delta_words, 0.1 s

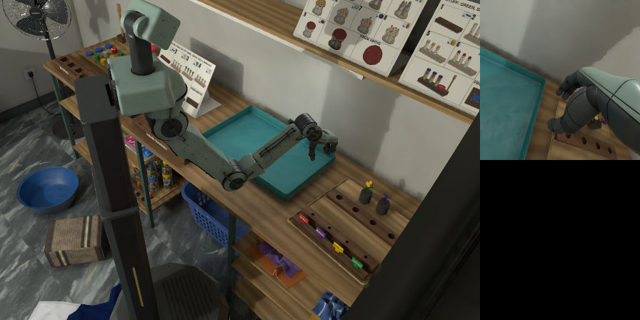R 385 1224 1386, 5 100 3, 84 -5 54, 61, tips 19 16 149, 31 96 150, 9 96 150, -13 48 80. Base. Camera 1400, 2 68 74, 100 -3 0

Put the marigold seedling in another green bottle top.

R right 46 down 6 near 25 cw 1 tipright 1 open 1t500500500i500499500m500499500r500500500 B500500500
